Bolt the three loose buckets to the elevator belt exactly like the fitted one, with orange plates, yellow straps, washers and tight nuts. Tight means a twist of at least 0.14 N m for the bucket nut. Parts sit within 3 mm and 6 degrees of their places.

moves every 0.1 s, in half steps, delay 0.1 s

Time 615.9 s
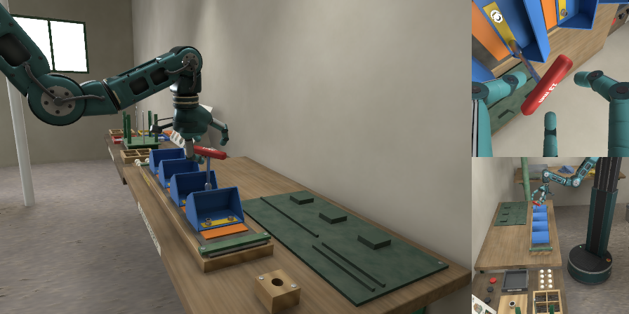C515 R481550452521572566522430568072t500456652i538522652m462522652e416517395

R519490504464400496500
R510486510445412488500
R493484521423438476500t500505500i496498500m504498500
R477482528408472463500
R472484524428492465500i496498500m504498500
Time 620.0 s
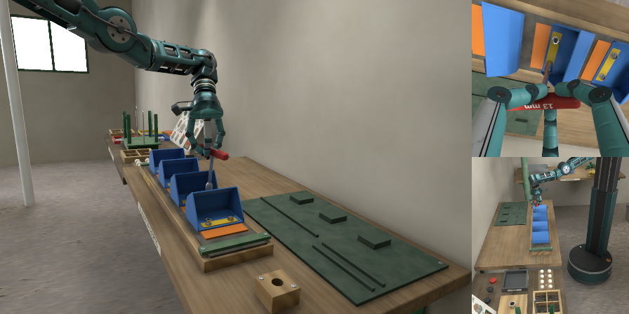C515 R480553457503600502482498598019t500487649i514508650m478512653e430482426

R500500500502518498500t499500500i489502496
R500500500500512498500t500503498i490494495m519489490
hold
hold
hold
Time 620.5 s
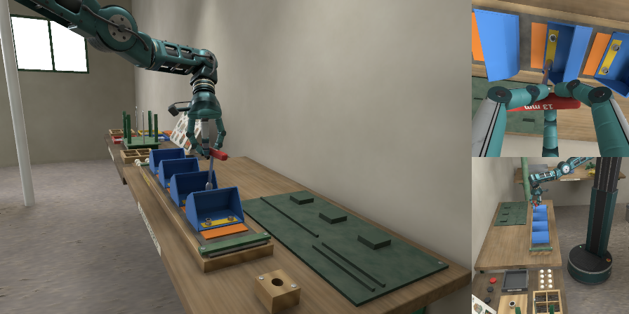C515 R480553457505600503491497600018t500489648i513507649m478513653e430481427

R500498498500492502500t500501500
R500498500497484503500
R502498500497480503500
R500498502497482503500i493496496m515491493
R500500502498488502500t500500499i498499499m505497498
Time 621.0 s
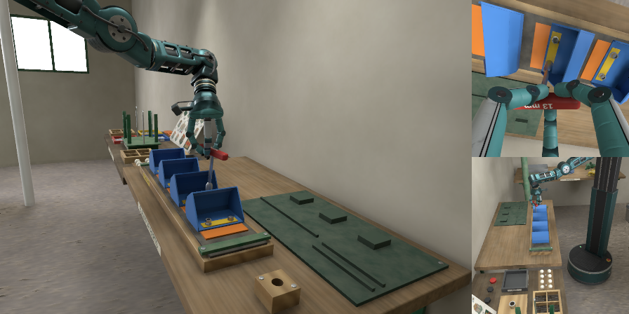C515 R480553457502600502479499598017t500488648i513507649m478513653e430482427

R498500502500496500500t500499500i501500500m499500500
Rt500498500i501501500m499501500
Rt500498500i502501500m499501500
R500500498t500497500i502501500m499501499
Rt500492501i506504500m496502499
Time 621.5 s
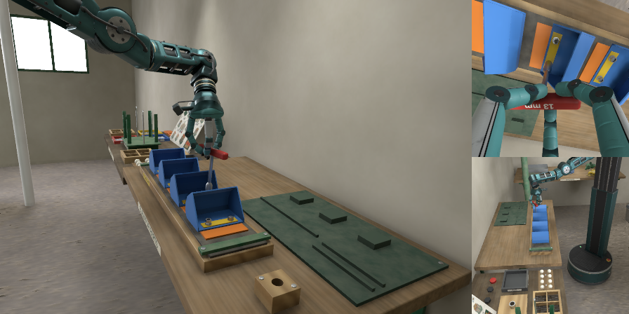C515 R480553457502600502476499597022t500486648i515508650m476514654e429482427

Rt500484503i512507502m492505499
Rt500481504i515509503m491505500
Rt500486503m495503500
Rt500492501i507504501
hold
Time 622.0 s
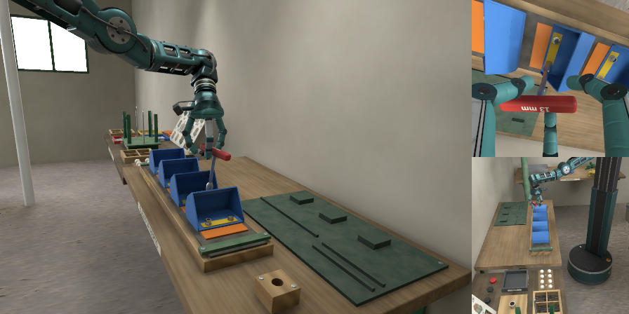C515 R480553457502600502476499597055t500465652i530518652m467519653e429482426

Rt500498500i502501500
R505500497
R512500492
R515498489500500498500
R515498489
hold
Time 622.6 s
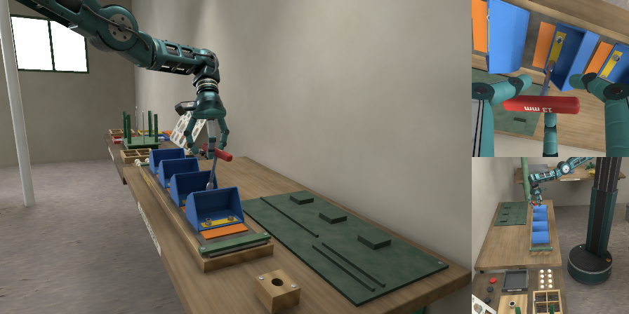C515 R482553455502600502476499597058t500463652i532519652m467519653e431482426

R502500498
hold
hold
hold
hold
R503498497
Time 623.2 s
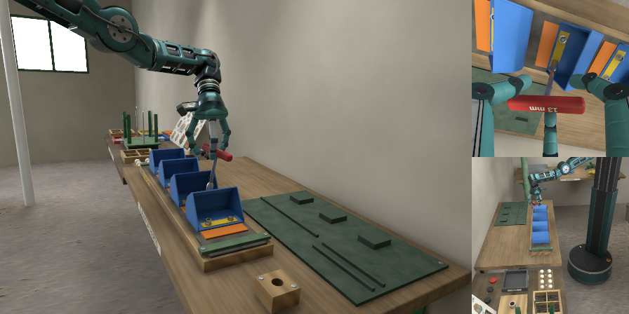C515 R483553455503600502476499597058t500463652i532519652m467519653e431482425

hold
R502500498
hold
hold
R506500499502496500500
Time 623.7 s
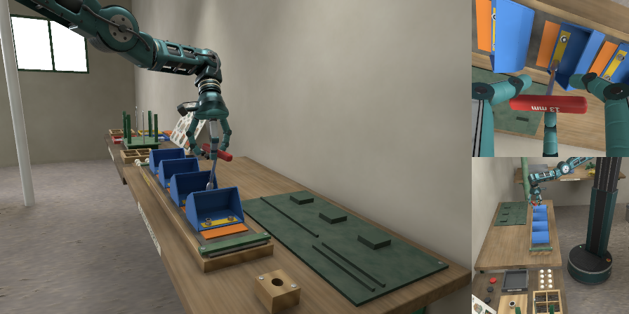C515 R483553454503600502476499597058t500463652i532519652m467519653e431482425

R510500500502492498500
R512500501502490498500
R512500501500490498500
R508500500500494498500
hold
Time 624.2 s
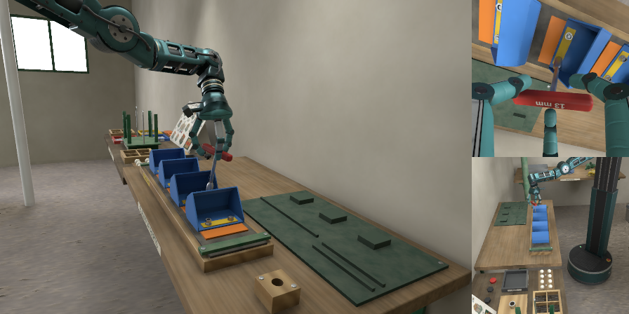C515 R486553454504600504469498595058t500463652i532519652m467519653e432482424

hold
Rt500502500i498499500m503498500
Rt500507500i493496500m508496500
Rt500511500i490494500m511494500
Rt500511500i490494500m511494500
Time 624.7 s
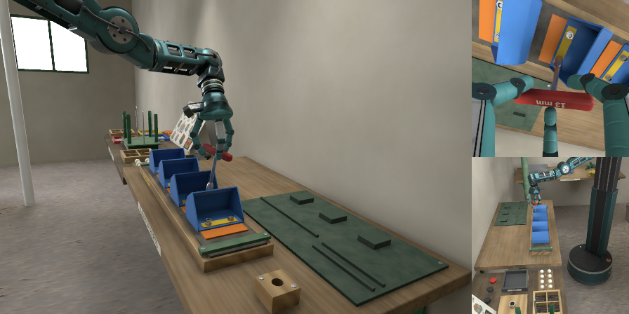C515 R486553454504600504469498595048t500468652i528516652m472516653e432482424

Rt500511501i489494500m511494500
Rt500511501i489494500m511494500
Rt500504500i497498499m503499499
Rt500502497i495497496m508495495
Rt500506495i490494493m516491490
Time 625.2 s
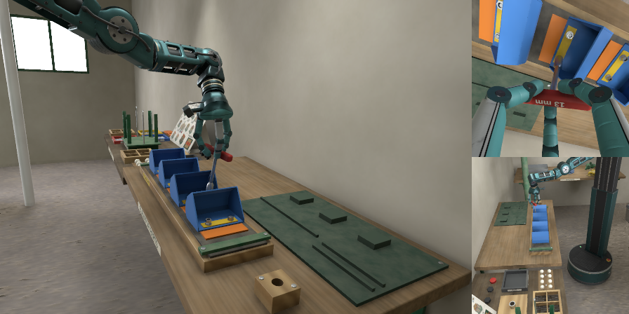C515 R486553454504600504469498595026t500480653i518510653m480512654e432482424

Rt500509494i487493492m519489489
Ri487493493m517490491
hold
hold
R496498501500500502500
R491498502
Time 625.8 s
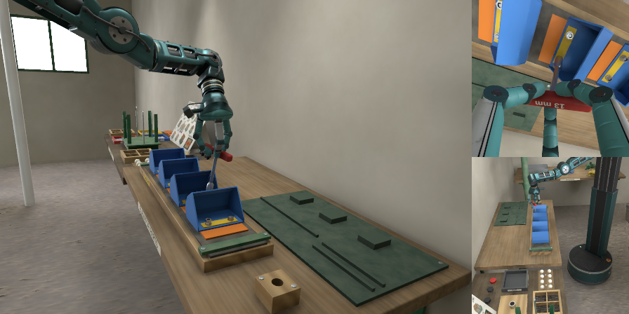C515 R486554454504600504469498595021t500483649i514508650m480511653e432483424

R487498505498500502500
R485498505495500503500
R483498504
R485498505497500503500t500505498i491495495
R485500503497502503500
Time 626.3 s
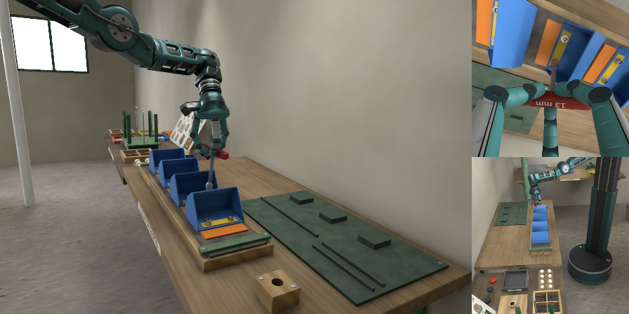C515 R483553455502600501469499595020t500484649i513508650m480512653e430482426

R487500501500508502500
R492500500502520498500
R494500501505530495500
R496500499505528495500
R498500500503520497500
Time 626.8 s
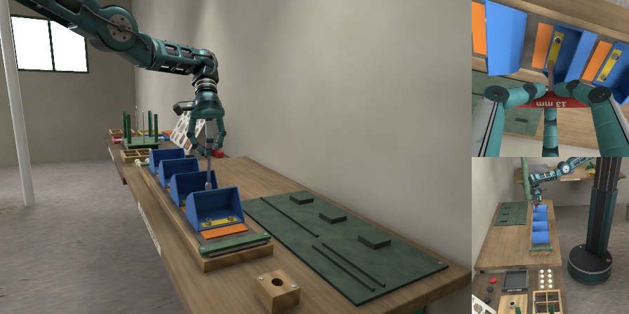C515 R481553456503600502482499598019t500485649i513507649m479512653e430482426

R500500500500512498500t500502499
hold
Rt500501500
Ri492496496
Ri492496496
R500500502502506498500i492497495
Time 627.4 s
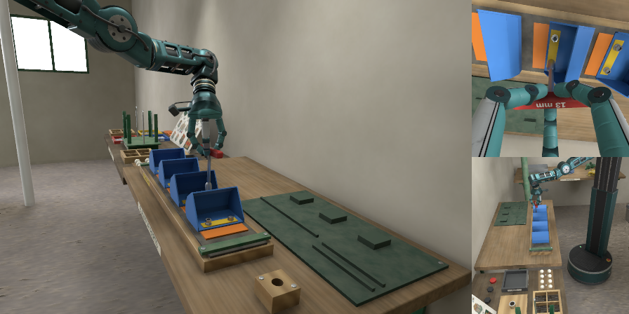C515 R480553456505600503491498600018t500487648i512507649m478512653e430482426

R500500502502514498500i492497495
R500500502503526495500i492497495
R500500502504532493500i492497496m520489490
R498500502503528495500t500501499
R500500502503520497500
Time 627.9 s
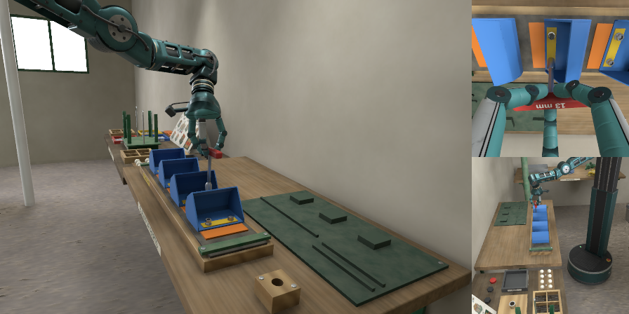C515 R480553456510599504509496600018t500487648i512507649m477513653e430481426

R502498500502512498500
R502498500
hold
hold
hold
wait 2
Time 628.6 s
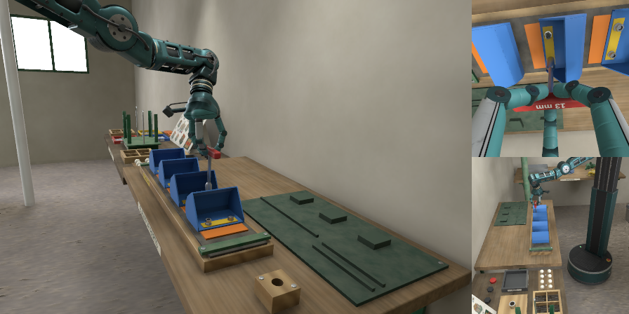C515 R480553456511599504515495599018t500488647i511507649m477513653e431481426

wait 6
R502500502500508498500
R500500502501514496500
R500500502503516497500
R502500502503514497500
R502498500501510496500
